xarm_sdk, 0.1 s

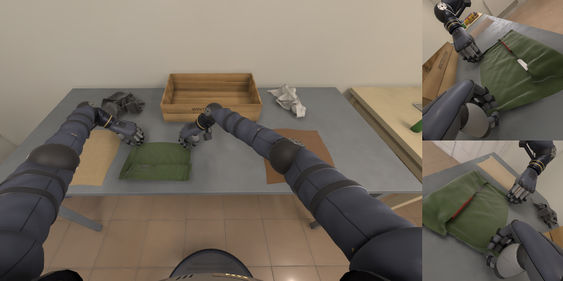R 600 97 13, 0 2 -100, 5 100 2, 4, tips 16 42 120, 21 59 123, 4 62 124, -13 62 122, -27 64 109. L 609 358 14, 0 -5 -100, -3 100 -5, 7, tips 16 -41 120, 21 -61 123, 4 -65 124, -12 -64 122, -27 -67 110. Base. Head 0 50. Camera 127 0 616, 64 0 -77, 0 -100 0
right.set_servo_cartesian([599.8, 97.2, 13.0, 179.0, 0.0, 177.2])
right.set_gripper_position(32)
right.move_thumb(16.4, 42.0, 119.7)
right.move_index(20.7, 59.1, 123.1)
right.move_middle(3.7, 62.2, 123.6)
right.move_ring(-12.9, 61.8, 121.8)
right.move_little(-27.1, 63.9, 109.4)
left.set_servo_cartesian([609.1, 357.9, 13.6, -177.1, -0.1, -178.3])
left.set_gripper_position(60)
left.move_thumb(16.1, -41.3, 120.1)
left.move_index(21.0, -61.4, 123.3)
left.move_middle(4.1, -64.7, 124.1)
left.move_ring(-12.5, -64.1, 121.9)
left.move_little(-27.4, -66.6, 109.7)
base.move(0.0, 0.0, 0.0)
head.move(0.1, 50.0)

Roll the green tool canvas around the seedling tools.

right.set_servo_cartesian([600.1, 98.5, 13.0, 179.0, 0.0, 177.2])
right.set_gripper_position(4)
right.move_thumb(16.6, 44.0, 120.0)
right.move_index(20.7, 57.3, 123.3)
right.move_middle(3.7, 59.2, 123.6)
right.move_ring(-12.9, 59.9, 121.8)
right.move_little(-27.1, 62.0, 109.4)
left.set_servo_cartesian([609.3, 356.0, 13.4, -177.2, -0.2, -178.2])
left.set_gripper_position(12)
left.move_thumb(16.1, -44.3, 120.1)
left.move_index(21.0, -59.2, 123.5)
left.move_middle(4.1, -62.6, 123.8)
left.move_ring(-12.5, -61.1, 121.9)
left.move_little(-27.4, -63.6, 108.7)
base.move(-0.1, 0.0, 0.0)
